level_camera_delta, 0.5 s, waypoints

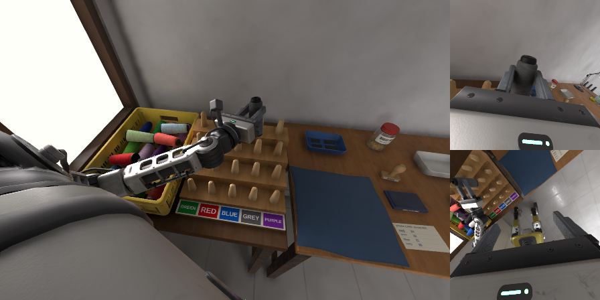R 260 14 176, 0 100 0, 83 0 -56, 110. L 90 309 442, 61 -4 79, 77 -22 -60, 40. Base. Head 34 48. Camera 585, 0 74 67, 100 0 0

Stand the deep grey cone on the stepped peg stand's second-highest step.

R499500500 L530510485525501512491 B500500500 E500500
